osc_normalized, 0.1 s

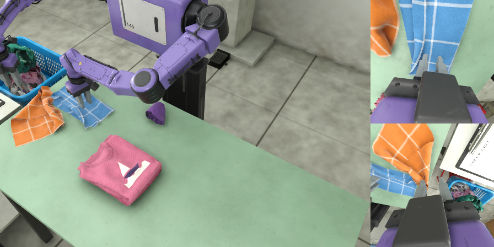R 477 -383 942, 0 0 -100, 50 -87 0, 34. L 344 -168 837, 2 -1 -100, -98 19 -3, 24. Base. Camera 924 706 1835, -54 -36 -76, -55 84 0

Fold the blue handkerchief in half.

[0.005, -0.001, -0.004, 0.000, 0.001, 0.027, 0.29, -0.002, -0.019, -0.004, 0.000, 0.000, 0.000, 0.49, 0.000, 0.000, 0.000]
